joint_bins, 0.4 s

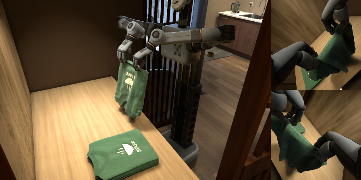R joints 89 66 -70 129 68 -77 76, 531 -41 413, 0 1 -100, 98 19 0, 2, tips 15 41 122, 25 59 124, 6 60 125, -13 53 121. L joints 113 84 -99 133 81 -52 56, 531 110 416, 0 0 -100, -92 38 0, 2, tips 20 -42 122, 25 -61 125, 6 -60 124, -13 -54 121. Torso joints 842. Base. Camera 1246 1023 935, -52 -69 -50, -80 60 -1

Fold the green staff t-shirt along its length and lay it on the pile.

127 128 128 127 128 129 127 0 128 128 128 128 128 128 128 128 128 128 128 128 128 126 128 126 128 128 128 0 128 128 128 128 128 128 128 128 128 128 128 128 128 128 128 167
